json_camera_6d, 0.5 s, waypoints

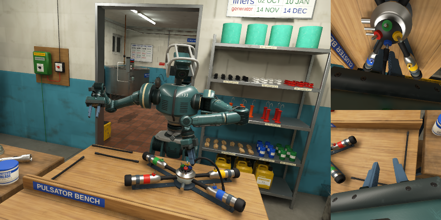R -424 33 1219, 2 86 -52, -99 -5 -11, 32. L 140 262 1060, 18 98 -3, 48 -6 88, 13. Base. Camera 633, 8 -97 -24
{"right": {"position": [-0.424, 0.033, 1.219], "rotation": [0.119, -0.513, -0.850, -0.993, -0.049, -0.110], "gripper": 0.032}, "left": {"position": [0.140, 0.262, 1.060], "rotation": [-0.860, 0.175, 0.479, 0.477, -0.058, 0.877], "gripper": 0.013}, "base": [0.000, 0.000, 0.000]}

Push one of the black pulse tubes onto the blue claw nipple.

{"right": {"position": [-0.424, 0.033, 1.219], "rotation": [0.119, -0.513, -0.850, -0.993, -0.048, -0.110], "gripper": 0.032}, "left": {"position": [0.133, 0.272, 1.063], "rotation": [-0.864, 0.159, 0.477, 0.473, -0.061, 0.879], "gripper": 0.000}, "base": [0.000, 0.000, 0.000]}
